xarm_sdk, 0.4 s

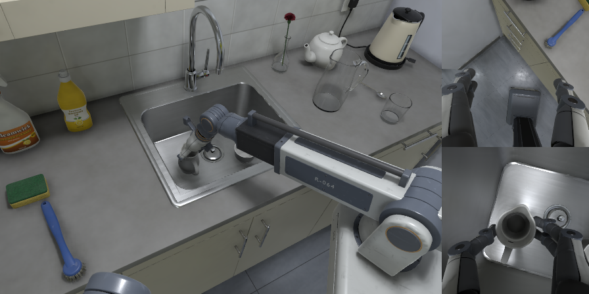R 592 -422 130, 33 -16 -93, -45 -89 0, 52, tips 0 -35 145, 12 35 147, -12 34 146. L 549 205 422, 34 2 -94, 7 -100 0, 126, tips 0 75 145, 12 -74 147, -12 -74 147. Camera 372 257 1003, 11 -64 -76, -96 -28 9
right.set_servo_cartesian([592.0, -422.0, 129.6, -179.9, -21.6, -26.7])
right.set_gripper_position(353)
right.move_thumb(0.0, -35.2, 145.2)
right.move_index(11.5, 34.7, 146.8)
right.move_middle(-11.5, 33.7, 146.5)
left.set_servo_cartesian([548.7, 205.2, 421.6, -179.9, -20.1, 3.7])
left.set_gripper_position(850)
left.move_thumb(0.0, 75.1, 145.4)
left.move_index(11.5, -74.1, 146.5)
left.move_middle(-11.5, -74.1, 146.5)

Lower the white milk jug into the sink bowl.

right.set_servo_cartesian([590.9, -422.6, 103.2, -179.9, -21.6, -26.7])
right.set_gripper_position(254)
right.move_thumb(0.0, -14.6, 140.4)
right.move_index(11.5, 18.0, 143.8)
right.move_middle(-11.5, 18.1, 143.5)
left.set_servo_cartesian([548.7, 205.4, 421.5, -180.0, -20.1, 3.7])
